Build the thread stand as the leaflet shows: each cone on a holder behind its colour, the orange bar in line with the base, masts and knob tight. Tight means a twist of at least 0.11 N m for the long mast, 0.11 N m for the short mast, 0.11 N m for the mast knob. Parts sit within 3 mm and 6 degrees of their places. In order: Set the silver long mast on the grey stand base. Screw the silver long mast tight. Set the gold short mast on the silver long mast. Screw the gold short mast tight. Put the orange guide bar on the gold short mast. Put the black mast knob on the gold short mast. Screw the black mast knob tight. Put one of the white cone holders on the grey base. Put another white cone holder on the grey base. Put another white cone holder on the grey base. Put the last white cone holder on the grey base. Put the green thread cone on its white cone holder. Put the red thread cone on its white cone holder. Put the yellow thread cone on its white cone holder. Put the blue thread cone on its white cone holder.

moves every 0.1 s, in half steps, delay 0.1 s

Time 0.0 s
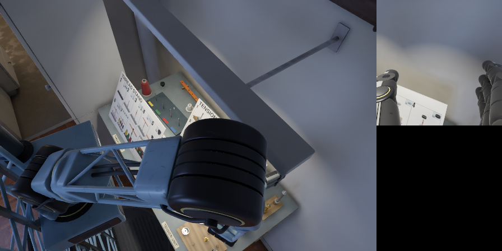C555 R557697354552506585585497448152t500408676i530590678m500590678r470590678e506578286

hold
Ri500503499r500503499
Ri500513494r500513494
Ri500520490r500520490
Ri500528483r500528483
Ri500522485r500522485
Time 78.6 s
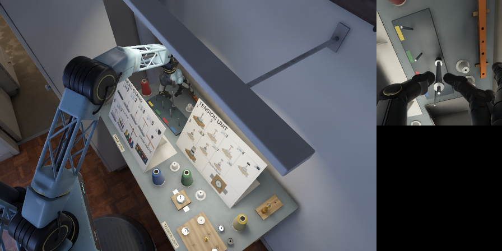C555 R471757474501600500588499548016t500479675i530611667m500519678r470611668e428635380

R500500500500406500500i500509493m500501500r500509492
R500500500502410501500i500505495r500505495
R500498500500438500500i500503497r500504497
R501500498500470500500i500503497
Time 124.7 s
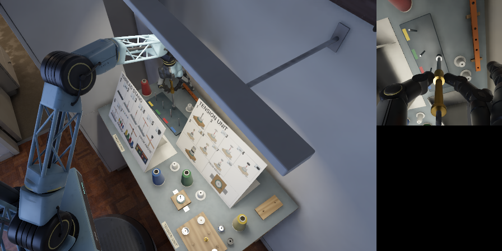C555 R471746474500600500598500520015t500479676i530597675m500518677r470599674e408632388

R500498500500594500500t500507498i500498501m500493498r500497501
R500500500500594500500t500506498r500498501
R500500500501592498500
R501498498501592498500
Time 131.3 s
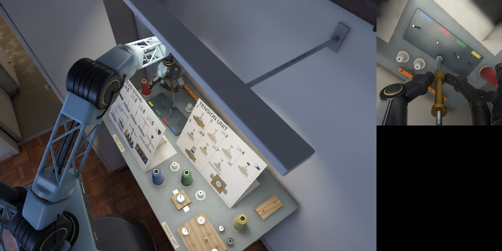C555 R471746474500600500410500544015t500479676i530608670m500518678r470609669e429631376

R502498501500594500500i500493504r500492505
R500498500500594500500t500505498i500496502m500493497r500491504
R500498500500594500500m500493498r500494503
R502498501500594500500t500504499i500499500m500494498r500498501
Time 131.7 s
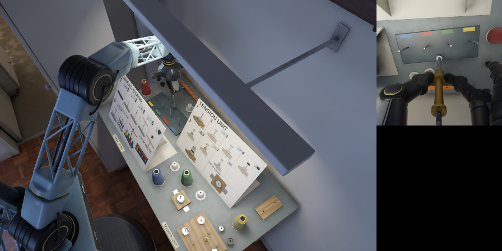C555 R471746474500600500467500595016t500479676i530600674m500518678r470597675e422631380

R500498500500594500500e464500519
R500498500501596498500i500499500r500502499
R500498500501596498500r500502499
R501498498500594500500i500501499m500495498r500503499
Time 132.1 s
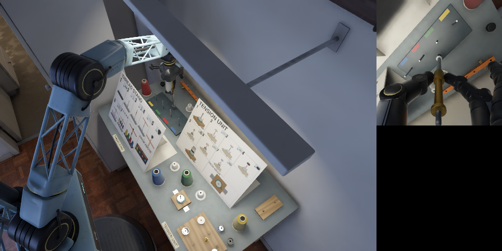C555 R471746474500600500536500593016t500478676i530599675m500518678r470598675e415631384

R500498500500594500500i500503499m500496498r500503498
R500498500500594500500t500504498i500504498r500503498
R500498500500586500500i500504498m500496499r500504498
R503498500500558500500t500505498
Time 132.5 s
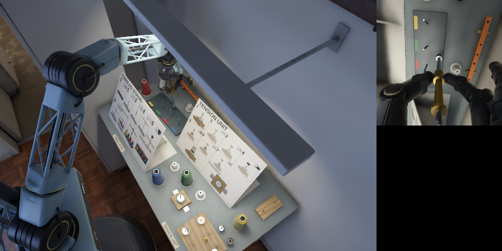C555 R471746474500600500587500548017t500478676i530602673m500518678r470601673e409632387

R500498500500528500500t500506498i500500499m500494498r500501500
Rt500507498i500496502m500493498r500496502
R500498500500502500500i500494503
Rt500506498r500496502
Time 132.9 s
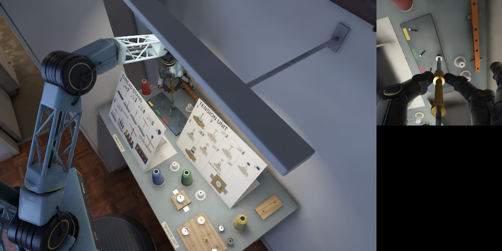C555 R471746474500600500595501530016t500479676i530602672m500518678r470603673e408632388

Rm500494498r500496502
R500498500500504500500t500508498i500502499m500491497r500500499
R500498500500524500500t500514495i500505498m500481492r500503498
R500498500500546500500t500521491i500503499m500471486r500502499
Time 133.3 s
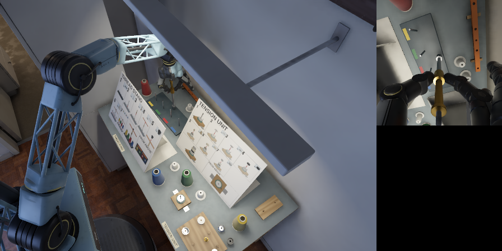C555 R471746474500600500596500529016t500479676i530598675m500518678r470598675e408632388

R500498500501556498500i500499501m500471486r500499501
R501498498501556498500t500521491i500496502m500470486r500496502
R501498498500556500500r500495502e479508512
R500498500500556500500i500497501r500496502
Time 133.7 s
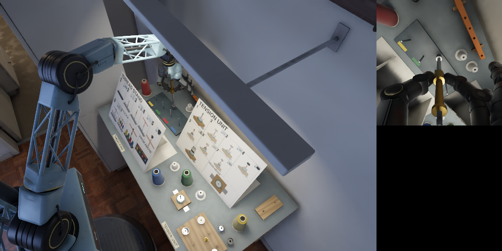C555 R471746474500600500600500492013t500480676i530599674m500517677r470599674e405633389

R500498500500556500500i500497501
R500498500500554500500
R502498501502540501500
R500498500500524500500
